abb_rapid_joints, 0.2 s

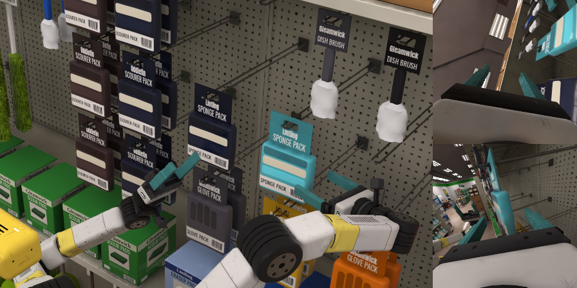R joints 16 34 -4 72 78 97 71, 688 -122 1295, 15 99 -5, 99 -15 0, 100. L joints 75 108 107 127 43 32 68, 498 151 1310, 15 -57 81, 99 8 -13, 80. Camera -566 -950 2274, 63 59 -51, 70 -72 3
T_ROB_R: MoveAbsJ [16.1,33.7,-3.9,71.9,77.7,97.1,70.8], vmax, fine, tool0;
T_ROB_R: g_MoveTo 100.0;
T_ROB_L: MoveAbsJ [74.7,108.1,107.1,126.8,43.3,32.1,68.1], vmax, fine, tool0;
T_ROB_L: g_MoveTo 80.0;

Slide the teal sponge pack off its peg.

T_ROB_R: MoveAbsJ [15.6,33.9,-3.6,71.8,77.5,97.1,70.9], vmax, fine, tool0;
T_ROB_R: g_MoveTo 78.0;
